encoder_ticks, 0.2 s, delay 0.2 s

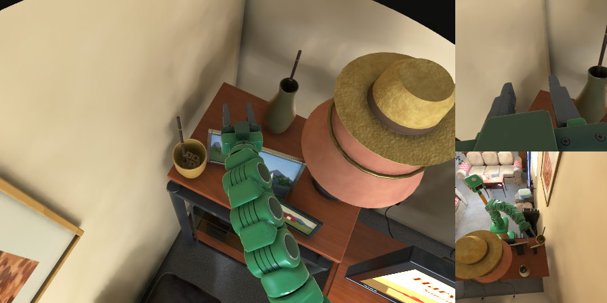R joints 25 4 7 15 -55 14 39, 560 -540 367, 50 -83 -24, -85 -52 0, 48. Camera 401 -91 1193, 14 -37 -92, -89 -45 4
2334,2093,2129,2216,1417,2203,2497,48

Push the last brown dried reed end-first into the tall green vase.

2304,2069,2122,2258,1398,2162,2553,48
